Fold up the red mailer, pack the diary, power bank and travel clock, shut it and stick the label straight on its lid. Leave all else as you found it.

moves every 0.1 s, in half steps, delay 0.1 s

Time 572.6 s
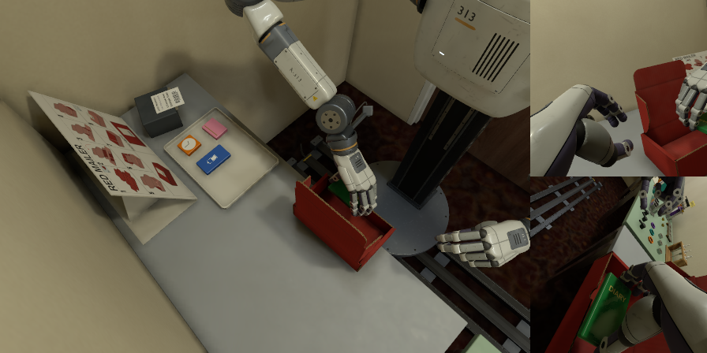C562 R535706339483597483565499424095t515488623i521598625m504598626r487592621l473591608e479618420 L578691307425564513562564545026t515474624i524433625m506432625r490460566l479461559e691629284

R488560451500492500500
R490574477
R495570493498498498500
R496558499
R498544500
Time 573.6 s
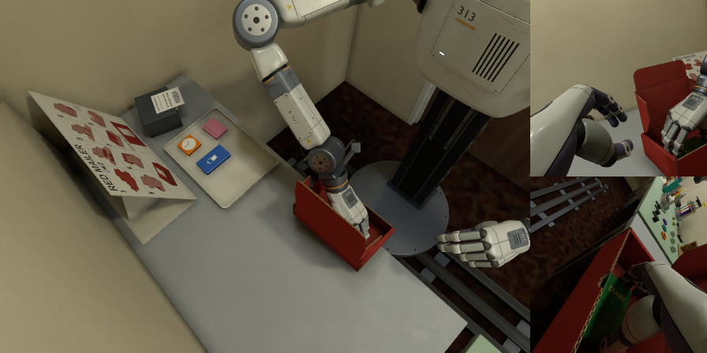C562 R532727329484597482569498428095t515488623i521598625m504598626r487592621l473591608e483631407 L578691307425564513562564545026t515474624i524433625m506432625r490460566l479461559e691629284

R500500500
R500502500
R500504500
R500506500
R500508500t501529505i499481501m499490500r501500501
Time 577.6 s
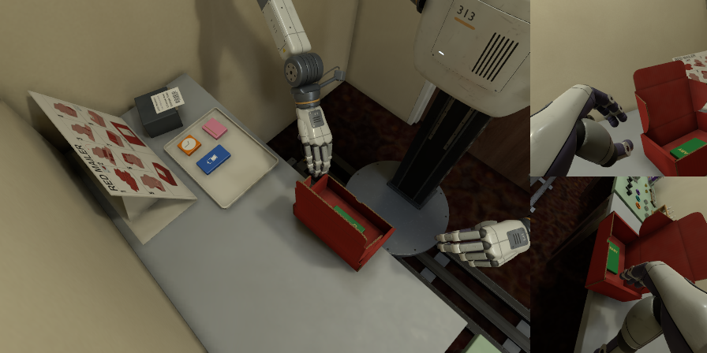C562 R511706375480597488539496408096t515486621i521608623m504608624r488610620l472607600e485623469 L578690307425564513562564545026t515474624i524433625m506432625r490460566l479461559e691629284

R409502542502550498500
R403504529502550498500
R398506518500548498500
R394506510500548498500
R396504508500550500500
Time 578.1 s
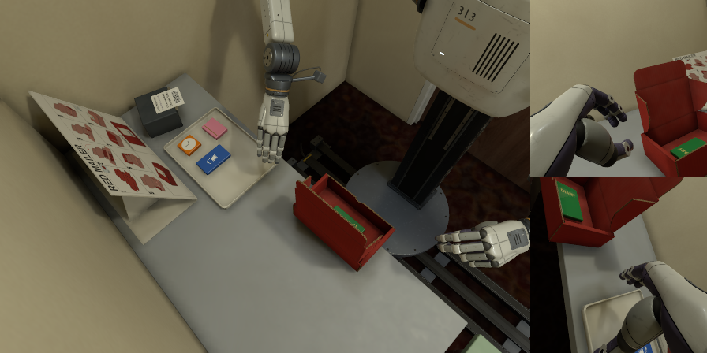C562 R486707385480598498494496400096t515486621i521608623m504608624r488610620l472607600e494625484 L578691307425564513562564545026t515474624i524433625m506432625r490460566l479461559e691629284

R398504506500550500500
R398504506500548498500
R394504506500550498500
R396504508500550498500e478498465
R396504508502548500500
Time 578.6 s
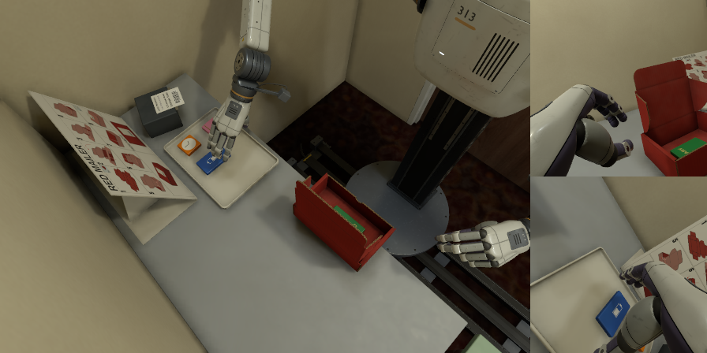C562 R458708387483598507449497414096t515486621i521608623m504608624r488610620l472607600e491626480 L578691306425564513562564545026t515474624i524433625m506432625r490460566l479461559e691629284

R398502508502546500500
R434504504500532500500
R474500502500514500500
R498500500
hold
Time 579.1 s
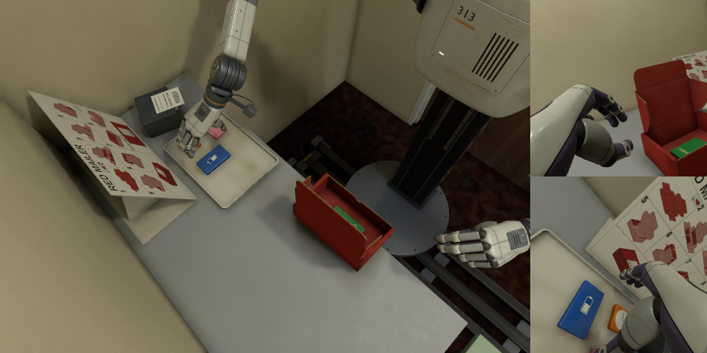C562 R440709389487599511427498432096t515486621i521608623m504608624r488610620l472607600e487626472 L578691306425564513562564545026t515474624i524433625m506432625r490460566l479461559e691629284

R502502500t500500501i500498501m500498501r500497501l500497502
R499528496t500501500i500497501m501500500
R499562494t500510503i500493503m500497501
R501576492500498500500t500502501i500499500m500501500
R501568492t500507502i500497501m500498500
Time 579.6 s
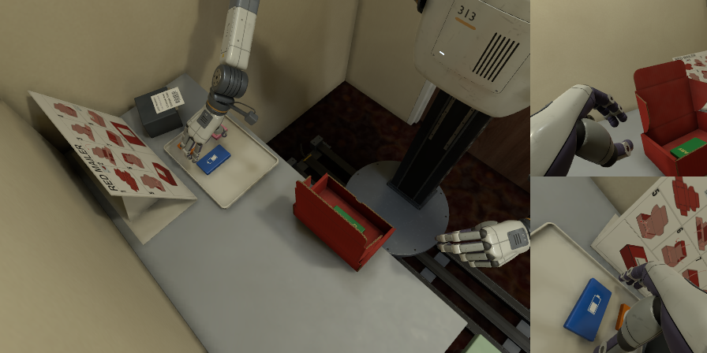C562 R440717388487598512427498432096t515490623i521603625m504607625r488607621l472604602e486628469 L578691306425564513562564545026t515474624i524433625m506432625r490460566l479461559e691629284

R501552494t500497500i500504499m500500501
R501540496e495516483
R499522496e496506486
Re497498492
hold
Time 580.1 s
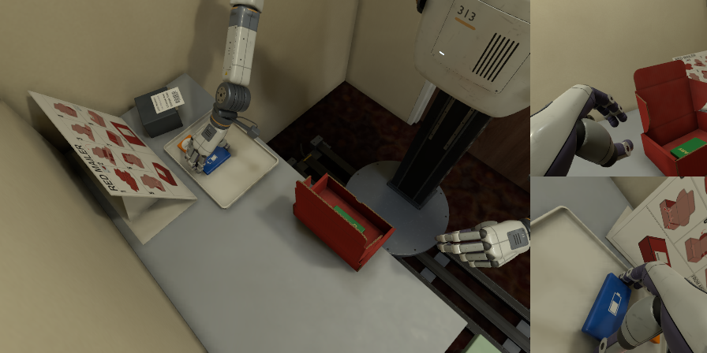C562 R440728386487598511428498431096t515488623i521604625m504607626r488607621l472604602e484634464 L578691306425564513562564545026t515474624i524433625m506432625r490460566l479461559e691629284

Rt500503501i500497501m500496500r500495500l500498501
Rt500511502i500488501m500488500r500487500l501491505
Rt500511501r500487500l501493504
Rt500498499i500499500m500489499r500494500
Rt500510503i500499501m500501500r500500501
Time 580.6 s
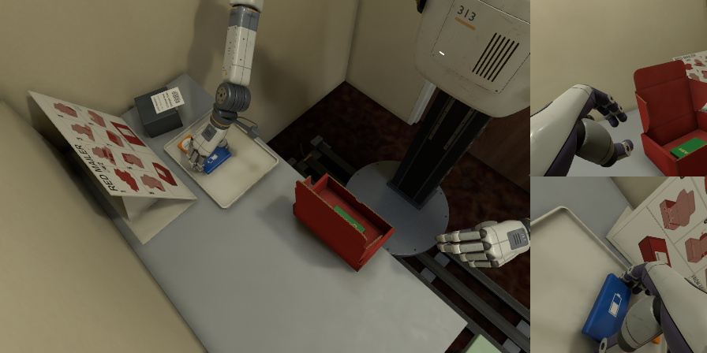C562 R440728386487598511428498431092t515491623i521598625m504598625r488595621l472597606e484633463 L578691306425564513562564545026t515474624i524433625m506432625r490460566l479461559e691629284

Rt500522504i500493502m500499500r500502500
Rt500534503i500487502m500497500
R500502500t500530502i500485502m500492500r500499500
Rt501527502i499483503m500490501r500498500
hold
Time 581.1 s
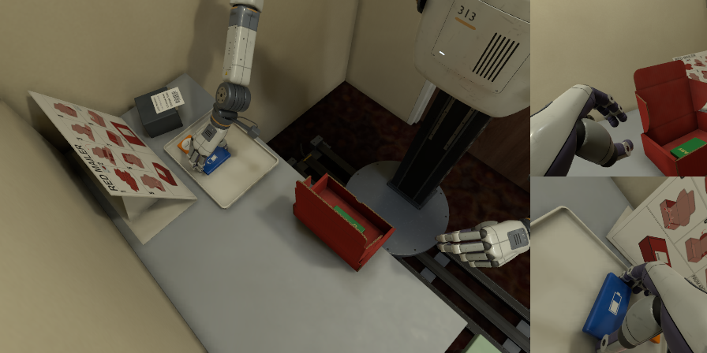C562 R441728386487598512428498431091t514495625i521601625m504601625r488597621l473595607e484633463 L578691307424564513562564545026t515474624i524433625m506432625r490460566l479461559e691629284

hold
R498492500
R500482500
R500464500
R502448500500496500500
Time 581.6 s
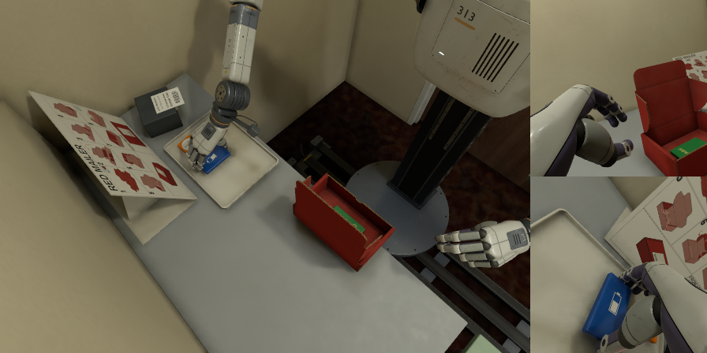C562 R441726386487598512428498431091t515495625i521601626m504601626r487595621l473595607e484633464 L578691306425564513562564545026t515474624i524433625m506432625r490460566l479461559e691629284

R516428500500484502500
R536420498498470502500
R562436498498462502500
R585462497500460502500
R596482495502462502500
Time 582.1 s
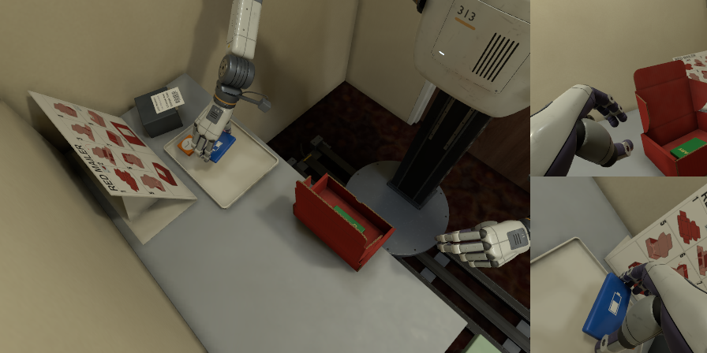C562 R450709386483598508445497416091t515495625i521601626m504601626r487595621l473595607e488626474 L578691307424564513562564545026t515474624i524433625m506432625r490460566l479461559e691629284

R600490495500462500500
R600496495500462500500
R600496495500462500500
R598494495500464500500
R600494495500462502500
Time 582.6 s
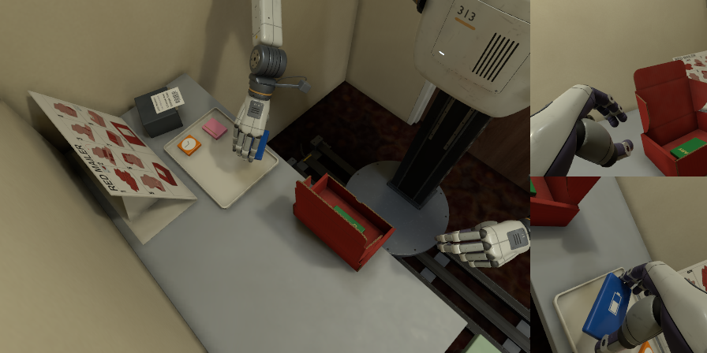C562 R477706384480598501478497402091t515495625i521601626m504601626r487595621l473595607e493625482 L578691307425564513562564545026t515474624i524433625m506432625r490460566l479461559e691629284

R600496493500462502500e500498502
R599496489500462500500e495498491
R596496477500462500500e484502474
R590498466500462500500t502525502i499482502e472504452
R583498449500462500500e460504425
